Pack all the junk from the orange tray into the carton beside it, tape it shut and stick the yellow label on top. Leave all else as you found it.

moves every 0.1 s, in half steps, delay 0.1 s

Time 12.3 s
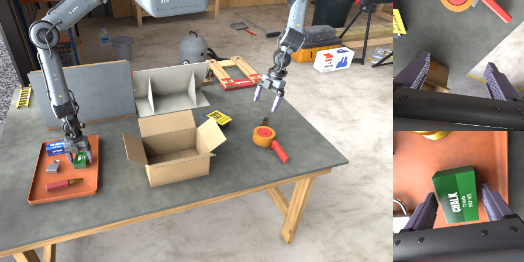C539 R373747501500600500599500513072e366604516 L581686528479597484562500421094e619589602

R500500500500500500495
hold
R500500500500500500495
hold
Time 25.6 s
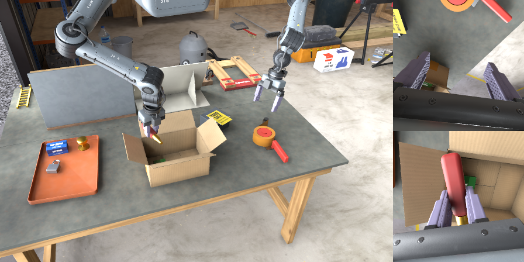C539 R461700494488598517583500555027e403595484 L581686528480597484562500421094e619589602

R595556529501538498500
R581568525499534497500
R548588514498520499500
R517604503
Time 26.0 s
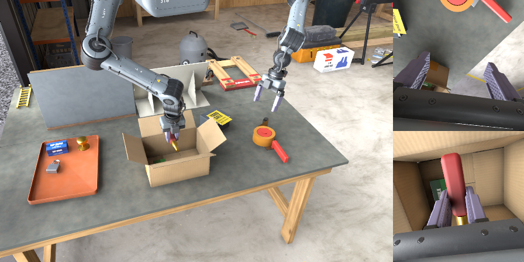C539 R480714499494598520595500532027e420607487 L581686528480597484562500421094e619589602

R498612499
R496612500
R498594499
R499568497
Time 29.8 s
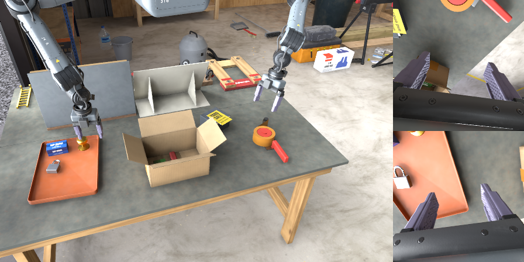C539 R392705492500600507599500511074e356576514 L581686528479597484562500421094e619589602

R395554491494508501500
R395556491494508501500
R398556490494506499500
R398558490494506499500
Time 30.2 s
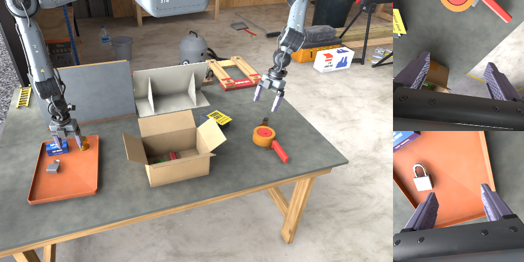C539 R369717490500600504600500505074e355578516 L581686528479597484562500421094e619589602

R399560491496508500500e519544488
R401562492494508501500e526560485
R425546491
R463522498
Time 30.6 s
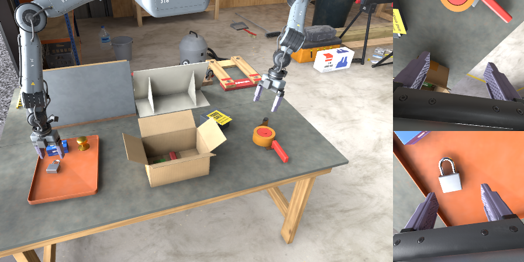C539 R347730488501600500600499500074e359588514 L581686528479597484562500421094e619589602

hold
hold
hold
R500528500
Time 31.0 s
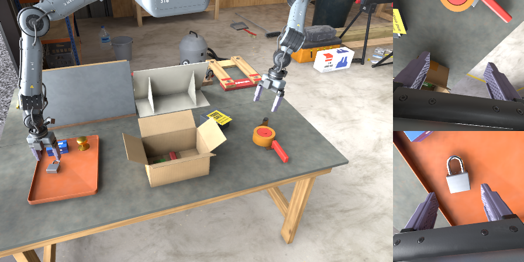C539 R345731488500600500600500500074e361591514 L581686528479597484562500421094e619589602

R500556500
R506564501
R503556499
R498544499499500502500
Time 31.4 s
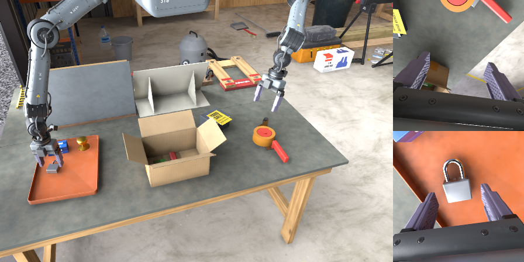C539 R345742488501600500600499500074e366602514 L581686528480597484562500421094e619589602

R499534502
R500518500
R500506500
hold
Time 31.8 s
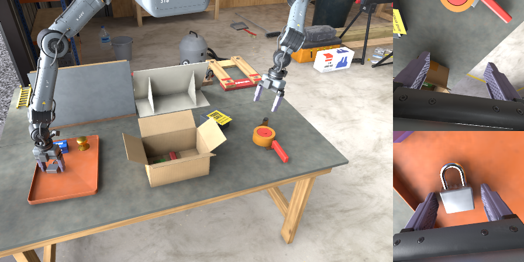C539 R345748488500600500600500500074e372611515 L581686528480597484562500421094e619589602

R500500500500500500460
R500500500500500500460
R500500500500500500460
hold
hold
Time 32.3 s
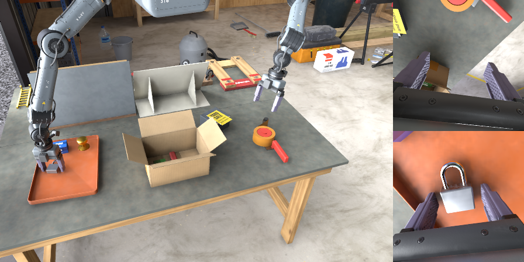C539 R345748488500600500600500500069e372611516 L581686528479597484562500421094e619589602

R500500500500500500464
hold
hold
R500496500
R500482500
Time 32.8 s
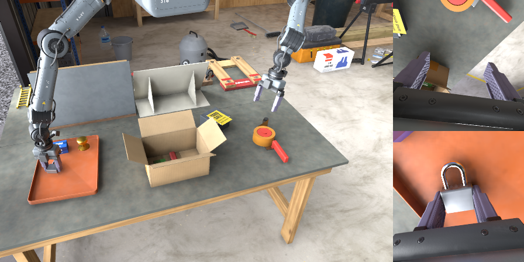C539 R345748488500600500600500500048e372611516 L581686528479597484562500421094e619589602

R498464499
R495444497
R498434499
R500454500
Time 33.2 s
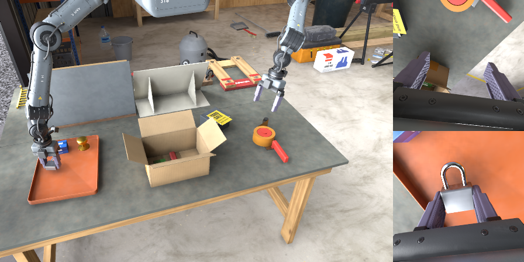C539 R345741488500600499600500500048e366602514 L581686528479597484562500421094e619589602

hold
R504500500
hold
R504492498
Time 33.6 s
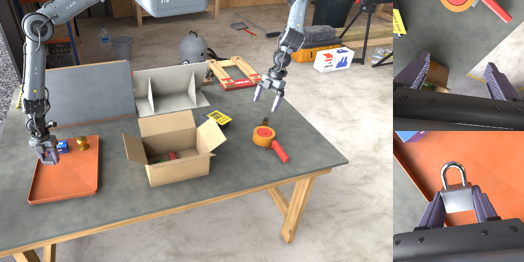C539 R345736488500600500600500500048e363596514 L581686528480597484562500421094e619589602

R537470497500496500500
R578446497500494500500
R598434495500494500500
R599436496501492498500
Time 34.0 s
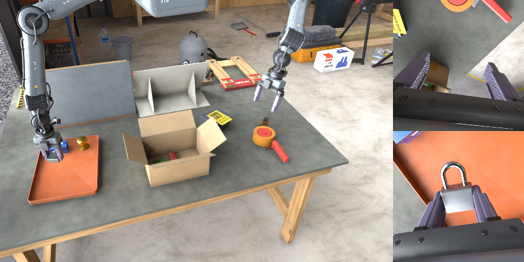C539 R354730488500600499600500502048e360589514 L581686528479597484562500421094e619589602

R601440497501492498500
R602442495502492501500
R604442496500492500500
R604442496501494498500
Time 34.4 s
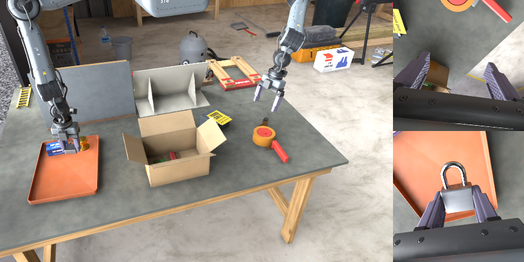C539 R376716487499600500600501508048e356579515 L581686528479597484562500421094e619589602

R604444496501494498500
R602444495500492500500e514494478
R604448496500492500500e522506472
R607454494501492498500e528514466
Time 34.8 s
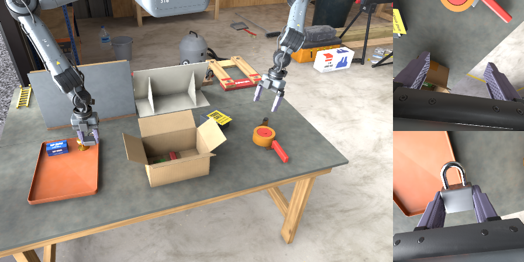C539 R398704486500600500599501514048e357577513 L581686528479597484562500421094e619589602

R610466498503492499500e538526458
R614474496500492500500
R615488497500492500500
R615500497500492500500
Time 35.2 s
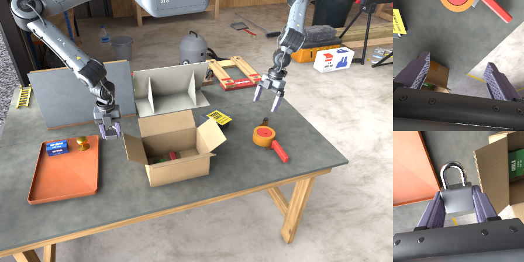C539 R422696485500600500598500520048e365582504 L581686528480597484562500421094e619589602

R612516494500492500500
R609532495500492500500
R600552499500492500500e594550462
R588568499500494500500
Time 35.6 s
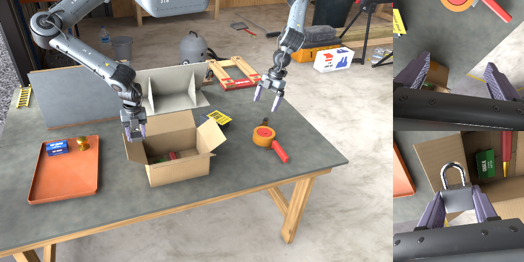C539 R447699484500600500597500526048e384593493 L581686528480597484562500421094e619589602

R575582497500494500500
R565594498500494500500
R543600499
R522602499e556550516
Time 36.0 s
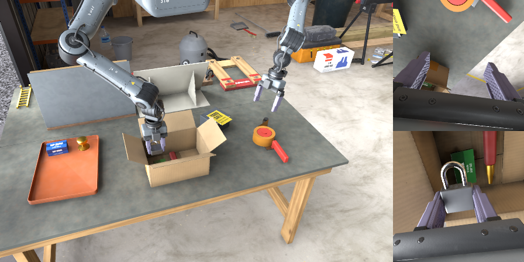C539 R465717483499600500595501531048e404606490 L581686528480597484562500421094e619589602

R503586499e540538515
R498564499e528528515
R497542498
R498526499
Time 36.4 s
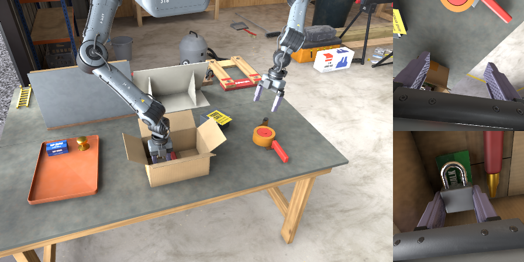C539 R467736483499600500595501531048e414615493 L581686528480597484562500421094e619589602

R498512499
hold
hold
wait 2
R499500497500500500514
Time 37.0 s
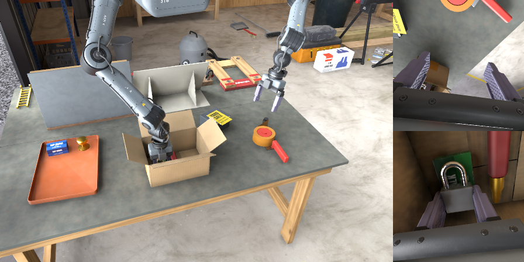C539 R467740483499600500595501531048e416617494 L581686528479597484562500421094e619589602

hold
R500498500
hold
hold
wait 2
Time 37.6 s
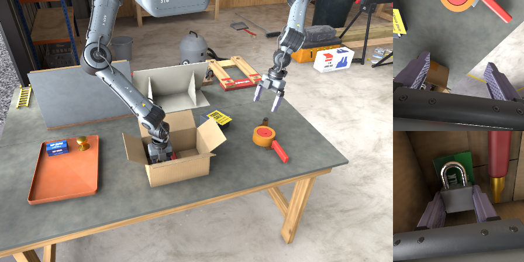C539 R467740483499600500595501531048e416617494 L581686528479597484562500421094e619589602

hold
hold
hold
R500496500
R500474500
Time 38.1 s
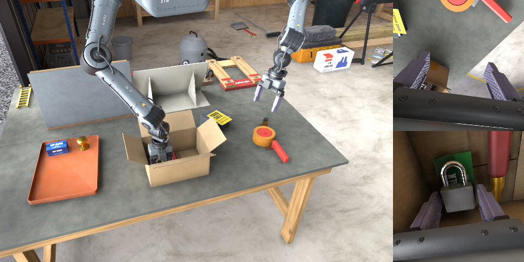C539 R467740483499600500595501531062e416617494 L581686528479597484562500421094e619589602

R500448500
R500416500
R498394499e457448475
R496390500500498500500e457444475
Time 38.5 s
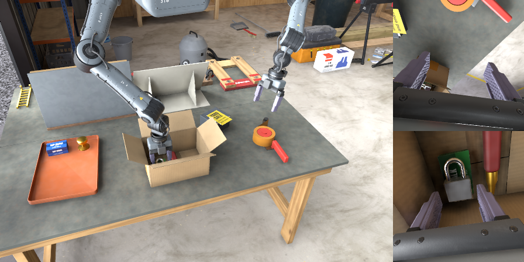C539 R467729483500600500595501531062e410612492 L581686528479597484562500421094e619589602

R483396504500494500517e455446481
R454408514502484501500
R423418521502474501500
R405438528502468501500
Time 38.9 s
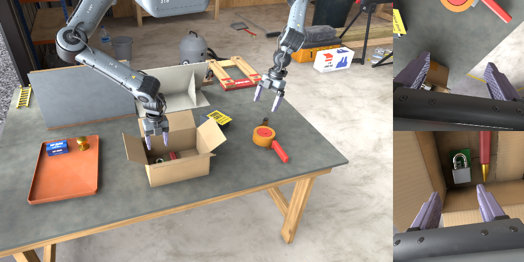C539 R463706484500600499593500536062e398600488 L581686528479597484562500421094e619589602

R398458531502464501500
R393480532502460501500
R387494531500460500500
R386502532501460498500
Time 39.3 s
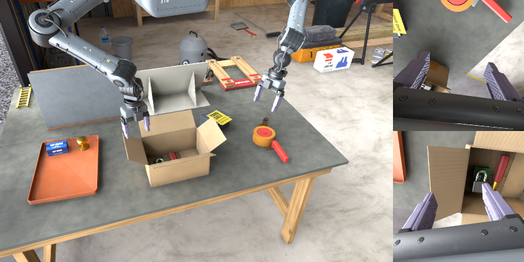C539 R441696490500600500580501560079e377589495 L581686528479597484562500421094e619589602

R386504532500460500500
R388510532500460500500
R389516530500460500500
R389524530500460500500
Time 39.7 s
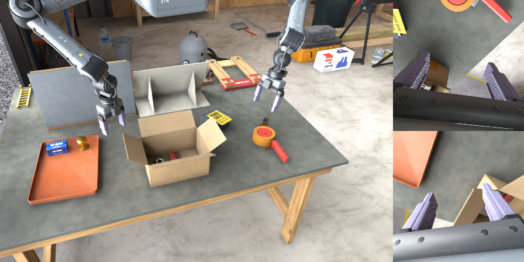C539 R416697497500600500559500581079e360579510 L581686528479597484562500421094e619589602

R391532531500460500500
R392538529500460500500
R393540528500462500500
R395542529500462500500
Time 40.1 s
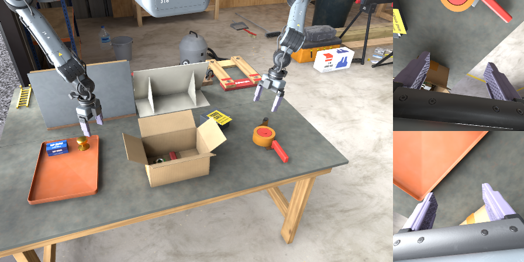C539 R392704504500600500532500595079e352571520 L581686528479597484562500421094e619589602

R394542530500462500500
R394542530500462500500
R395542529500462500500
R398544528500462500500
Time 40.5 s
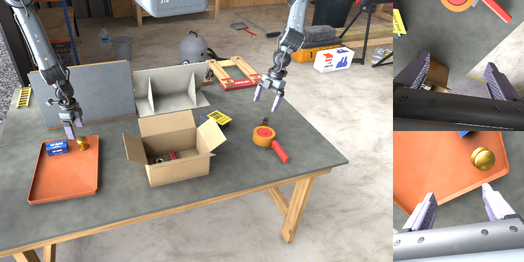C539 R369713511500600500504500600079e351571523 L581686528479597484562500421094e619589602

R397546530500464500500
R397548530500464500500
R406546526498466499500
R443528516497480501500
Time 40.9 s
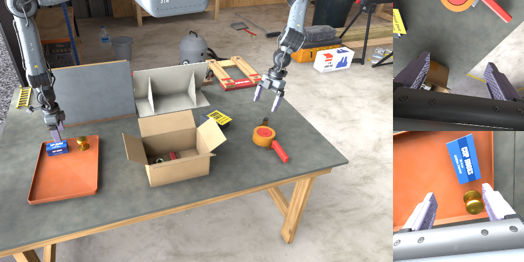C539 R346723517500600501476499597079e353578521 L581686528479597484562500421094e619589602

R481508504499494502500
R499500497
hold
R500504500
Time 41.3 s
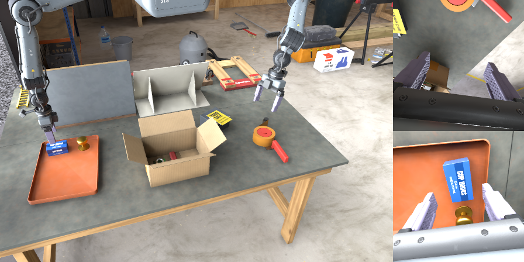C539 R338727519500600500467500594079e354583521 L581686528479597484562500421094e619589602

R500530500
R502556501
R505566503
R503562502
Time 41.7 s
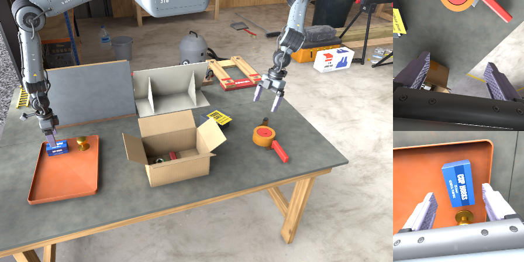C539 R338733519500600500467500594079e356589520 L581686528479597484562500421094e619589602

R500550500e529556499
R500536500
R501518498
hold
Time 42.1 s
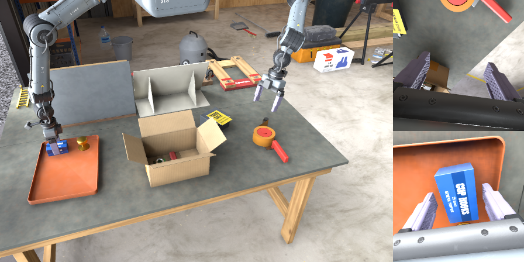C539 R339744519500600500467500594079e362602520 L581686528480597484562500421094e619589602

hold
R500500500500500500495
hold
hold
hold
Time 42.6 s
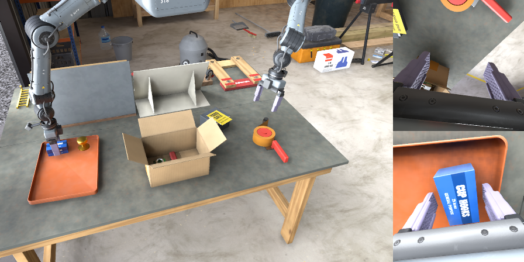C539 R339745519500600500467500594079e362603520 L581686528479597484562500421094e619589602

hold
R500500500500500500495
hold
R500500500500500500495
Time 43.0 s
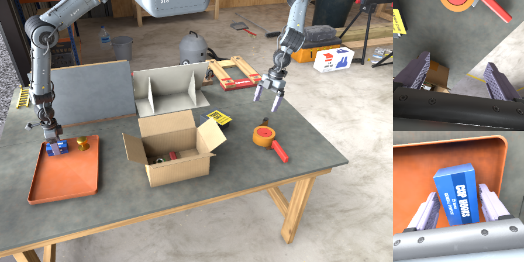C539 R339745519500600500467500594069e362603520 L581686528479597484562500421094e619589602

hold
R500500500500500500495
hold
R500500500500500500495
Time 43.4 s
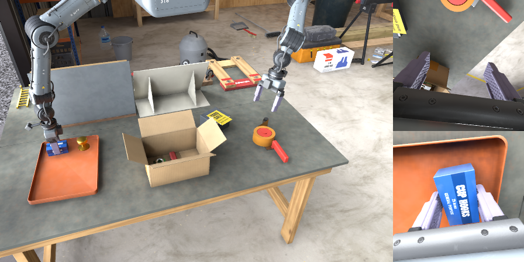C539 R339745519500600500467500594059e362603520 L581686528479597484562500421094e619589602

hold
R500500500500500500495
hold
R500500500500500500495
